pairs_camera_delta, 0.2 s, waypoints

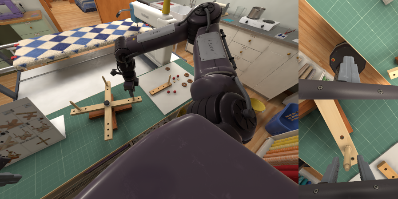R -105 -44 634, -1 59 81, 10 -80 58, 36. L -420 245 308, -1 58 81, 27 -78 56, 0. Base. Head -44 54. Camera 658, 0 -58 -81

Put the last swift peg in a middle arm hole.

R: position x=+8 y=-25 z=-25 rotation rx=+0.0 ry=+0.0 rz=+0.0 | L: position x=+0 y=+0 z=+0
